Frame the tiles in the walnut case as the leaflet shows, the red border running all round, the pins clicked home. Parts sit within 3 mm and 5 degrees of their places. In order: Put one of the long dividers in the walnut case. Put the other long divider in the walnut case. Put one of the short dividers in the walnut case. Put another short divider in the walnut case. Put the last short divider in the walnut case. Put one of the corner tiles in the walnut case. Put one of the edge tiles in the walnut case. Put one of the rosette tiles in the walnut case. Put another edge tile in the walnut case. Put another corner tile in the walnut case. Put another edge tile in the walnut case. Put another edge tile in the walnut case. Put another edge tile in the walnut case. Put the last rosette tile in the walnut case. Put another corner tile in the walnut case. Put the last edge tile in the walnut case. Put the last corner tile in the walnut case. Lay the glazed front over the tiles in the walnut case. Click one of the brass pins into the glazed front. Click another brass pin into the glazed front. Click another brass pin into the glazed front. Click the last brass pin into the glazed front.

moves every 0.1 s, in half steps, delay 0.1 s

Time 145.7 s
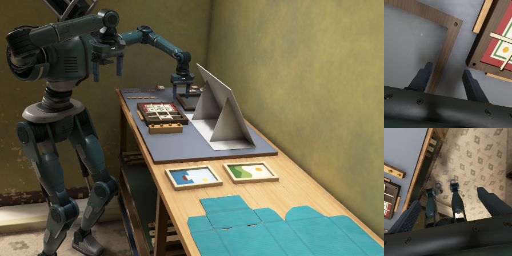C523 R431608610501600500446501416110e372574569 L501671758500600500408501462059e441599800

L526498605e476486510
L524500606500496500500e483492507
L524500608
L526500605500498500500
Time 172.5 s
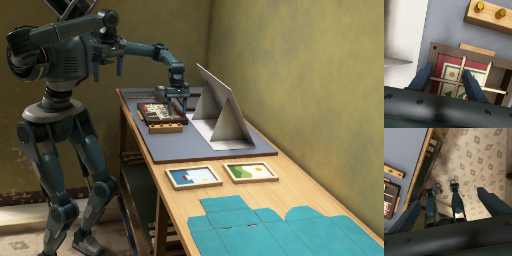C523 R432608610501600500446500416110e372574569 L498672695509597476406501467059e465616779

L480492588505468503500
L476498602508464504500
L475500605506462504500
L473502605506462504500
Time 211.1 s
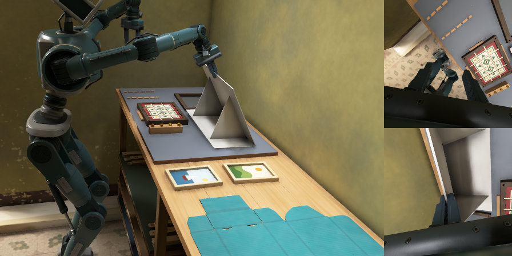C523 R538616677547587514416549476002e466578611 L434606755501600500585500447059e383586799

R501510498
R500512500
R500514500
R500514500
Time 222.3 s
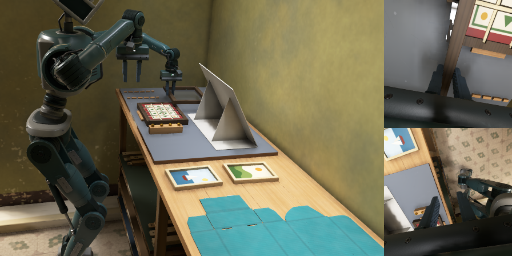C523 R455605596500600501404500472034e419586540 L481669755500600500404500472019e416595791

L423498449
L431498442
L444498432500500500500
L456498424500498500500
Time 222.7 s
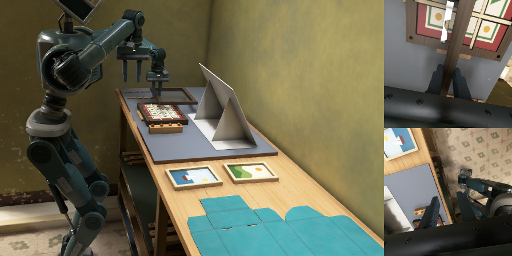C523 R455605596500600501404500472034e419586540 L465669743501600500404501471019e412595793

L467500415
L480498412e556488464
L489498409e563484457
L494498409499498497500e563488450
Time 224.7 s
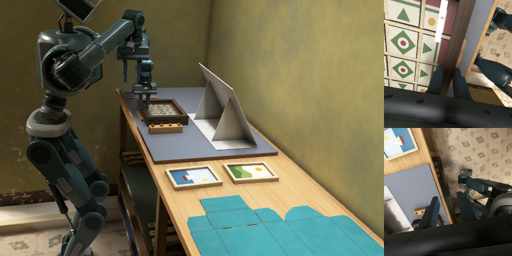C523 R455606596500600501404500472034e419586540 L457673702501600499405501469019e438594771

L500500500
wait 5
L501500498
hold
L502500496
hold
hold
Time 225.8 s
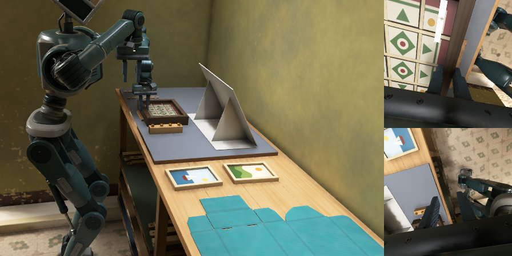C523 R455606596500600501404500472034e419586540 L457673701501600499405501469019e438594771

hold
L500502500500500500511
hold
hold
hold
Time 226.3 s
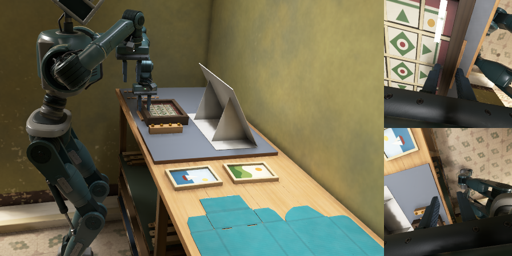C523 R455606596500600501404500472034e419586540 L457673701501600499405501469030e438594771

L500492500
L500482500
L500472500
L498470499
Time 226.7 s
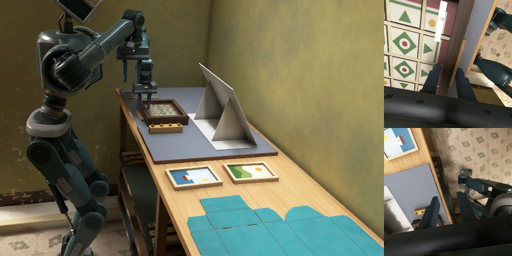C523 R455606596500600501404500472034e419586540 L457670701501600499405501469030e438593771

L500476500
hold
hold
hold
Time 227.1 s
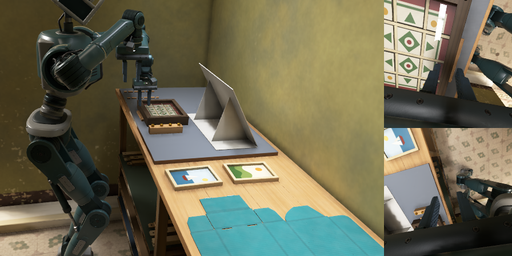C523 R455606596500600501404500472034e419586540 L457667701501600499405501469030e437591771

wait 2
B501495500
B502487500
B504479500
B505475500
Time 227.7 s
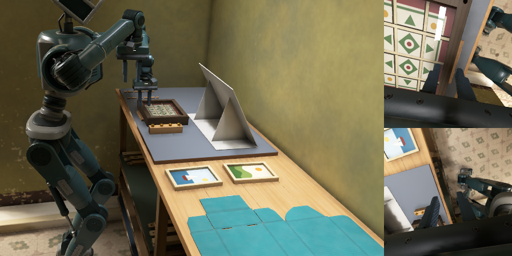C523 R456605593500600501404500472034e421586535 L458667698501600499405501469030e438591767

B505476500
B503482500
hold
hold
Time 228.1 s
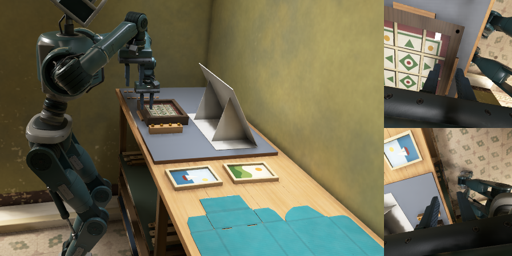C523 R459606584500600501404500472034e423586528 L462667689501600500405501469030e441591760

L498500504
hold
hold
hold
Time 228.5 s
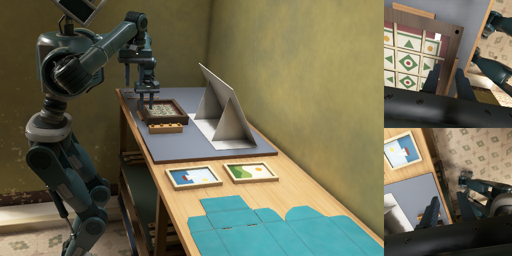C523 R459605585500600501404500472034e423586528 L461667690501600499405501469030e441591760

hold
L505500489500500500494
L509500471
L517500448
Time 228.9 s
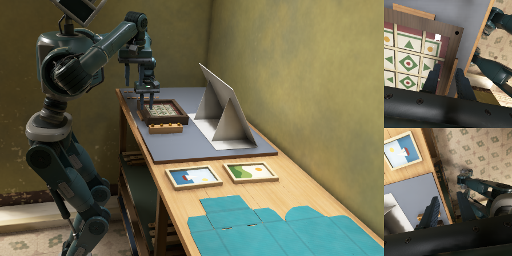C523 R459606585500600501404500472034e423586528 L462667688501600499405501468025e443591757

L523500427
L529498408
L533494399
L530492404499500502500
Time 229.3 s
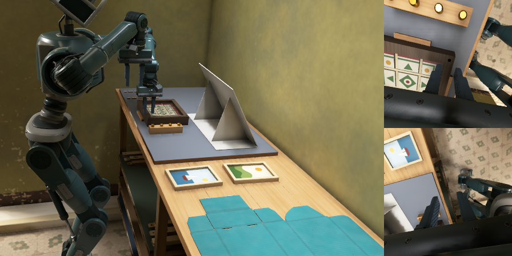C523 R459606585500600501404500472034e423586528 L466666674501600500405501469024e450592745

L527490418
L520492441
L511494461e507496466
L505498483e502494484
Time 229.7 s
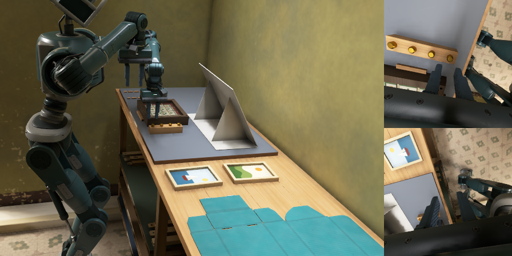C523 R459606585500600501404500472034e423586528 L472664655500600500405500469024e456593727

hold
hold
hold
L500516500
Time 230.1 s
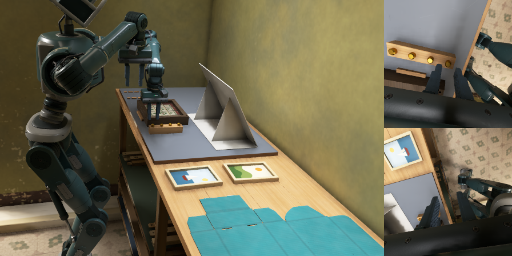C523 R459606585500600501404500472034e423586528 L473664654500600499405500469024e456593726

L500532500
L500538500
L500534500
L500522500
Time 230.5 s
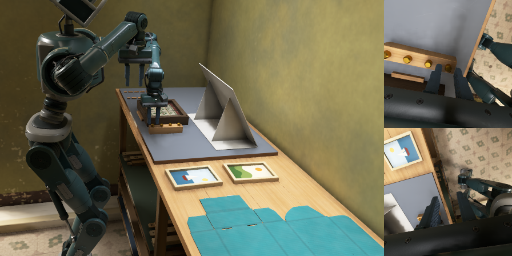C523 R459606585500600501404500472034e423586528 L473672654500600499405500469024e457596725

hold
hold
hold
L500500500500500500475
hold
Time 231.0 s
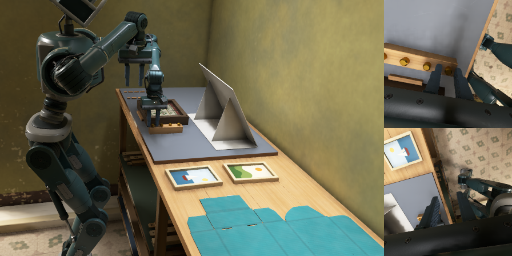C523 R459606585500600501404500472034e423586528 L472672654500600499405500469022e457597725

hold
hold
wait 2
L500494500
L500484500
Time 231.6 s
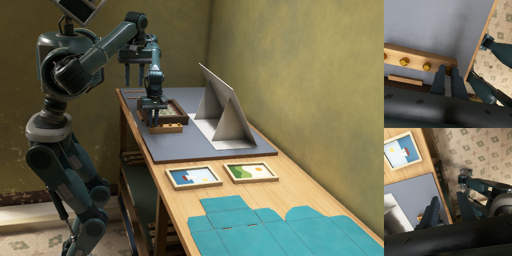C523 R459606585500600501404500472034e423586528 L472673654500600499405500469012e457597725

L500466500
L500444500
L494442521
L481458557
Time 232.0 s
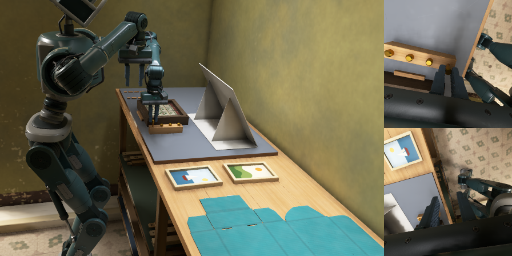C523 R459606585500600501404500472034e423586528 L472663654500600499405500469012e456591728

L476478579
L475494578
L480504561
L489508539
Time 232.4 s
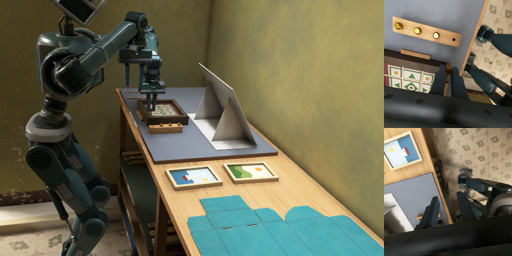C523 R459606585500600501404500472034e423586528 L467660670500600499405500469012e450590743

L494508519
L497504507
L499502502500502500500
hold
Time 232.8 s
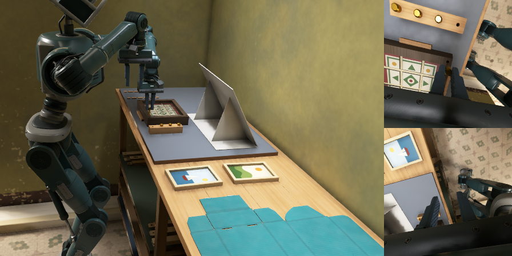C523 R459606585500600501404500472034e423586528 L466661674500600499405500469012e449590746

hold
L501500498
L503500497
L503502499502500501500
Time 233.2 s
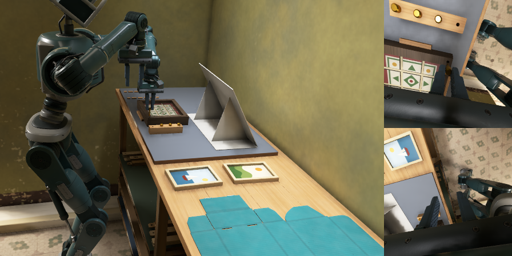C523 R459606585500600501404500472034e423586528 L467661674500600499405500469012e449590746

L502506501
L500510500e502498496
L500512500
L500512500
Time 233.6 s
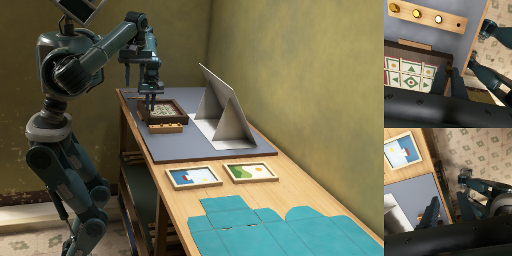C523 R459605585500600501404500472034e423586528 L467662673500600500405500470012e450590745

L500512500
L500512500
L500512500
L500512500
